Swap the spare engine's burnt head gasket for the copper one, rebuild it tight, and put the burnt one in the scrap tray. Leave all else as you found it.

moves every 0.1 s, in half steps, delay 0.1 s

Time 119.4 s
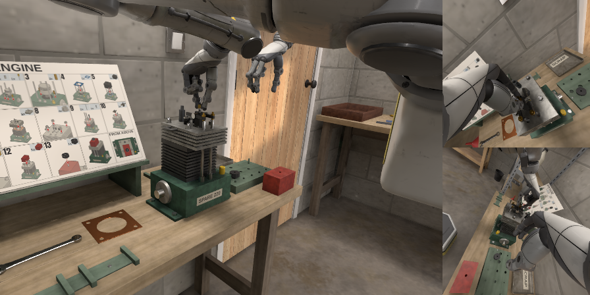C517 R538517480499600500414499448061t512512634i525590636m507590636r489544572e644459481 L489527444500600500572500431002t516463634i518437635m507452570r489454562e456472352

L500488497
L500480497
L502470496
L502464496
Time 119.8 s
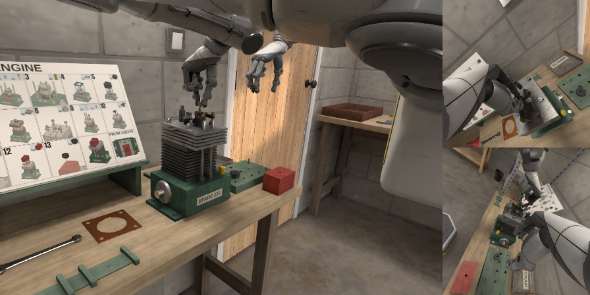C517 R538517480499600500414499448061t512512634i525590636m507590636r489544572e644459481 L490525444500600500572500430002t516463634i518437635m507453571r489455564e456471352

L500462497
L500462497
L499474496
hold
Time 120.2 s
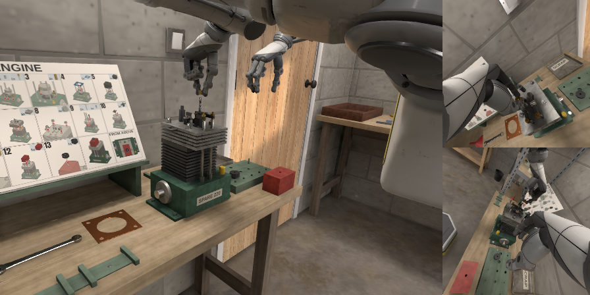C517 R538517480499600500414499448061t512512634i525590636m507590636r489544572e644459481 L490517444500600500572500430002t516463634i518437635m507453571r489455564e456466352

hold
hold
L489484486
L475470471e490476469
L463470455e480480450
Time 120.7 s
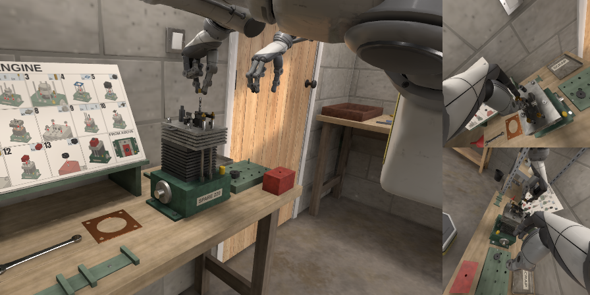C517 R538517480499600500414499448061t512512634i525590636m507590636r489544572e644459481 L489516443500600500572500430002t516463634i518437635m507453571r489455564e456465350

L454482439e474490434
L441492426
L432498416
L429510413t500495499i500504499
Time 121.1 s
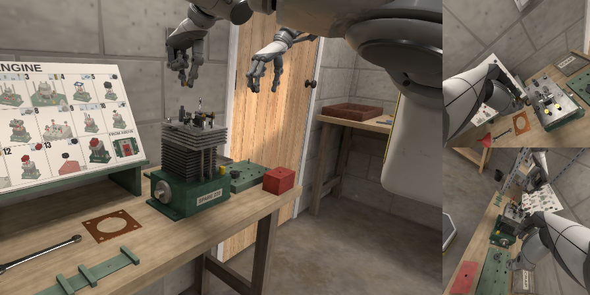C517 R538517480499600500414499448061t512512634i525590636m507590636r489544572e644459481 L479512431500600500572501430002t516463634i518437635m507453571r489455564e450462336

L429520413t500494498i500506498
L431534419t501493498i501507498r500500499
L434548425t501492498i501508498m500499498r500500498e490526408
L438562429i502509497r500499498e494528412
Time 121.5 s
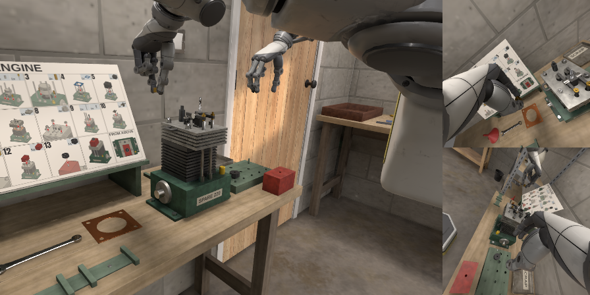C517 R538517480499600500414499448061t512512634i525590636m507590636r489544572e645459481 L464516414500600501572500430001t516462634i517437635m507453571r489455563e445466313

R499498496 L440568433t501491497i502510496m500499498r500499498
R485498484501498499500 L442574436t501490497i502511496m500499498
R465496472501494499500 L444574438t501489497i501510497
R445494456500490500500 L444576438t501489497
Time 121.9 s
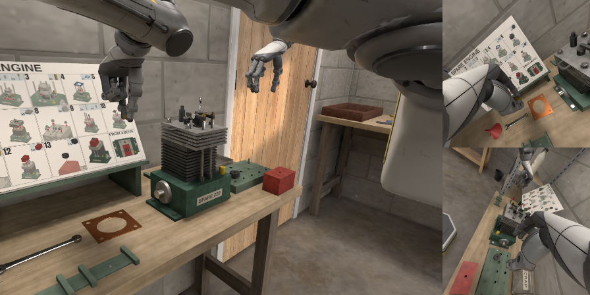C517 R537517479500600500415500448061t512512634i525590636m507590636r489544572e643459481 L451530400500600500572500430001t516462634i518438635m507451569r489454561e445473295

R431492447500490500500 L442576439
R424492440500488500500e415500512 L442574439e511522445
R422492438500488500500e411498507 L444574438
R422492438500488500500e407498503 L445574436
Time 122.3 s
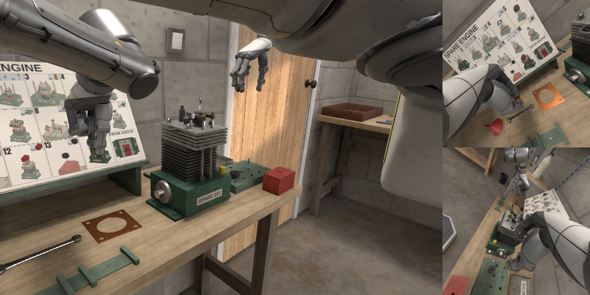C517 R523516469500600500419500442061t512512634i525590636m507590636r489544572e629459484 L438547387500600500572500430001t517461634i517437635m507451568r489454561e447479282

R422492438500488503500 L447574438
R422492438500488503500 L453570448
R424492440501488501500 L461566459
R427492443500488500500e408500485 L472562471t501490497
